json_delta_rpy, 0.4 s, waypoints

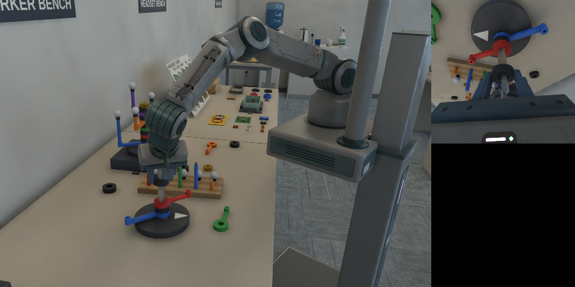R 252 598 139, 41 -28 -87, 54 84 -1, 40. Base. Camera -360 1142 563, 58 -72 -37, -77 -63 3

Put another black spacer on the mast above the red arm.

{"arm": {"position": {"x": -0.3, "y": 0.1, "z": -51.4}, "rotation": {"roll": 0.1, "pitch": 0.1, "yaw": 0.1}, "grip": 0.28}}
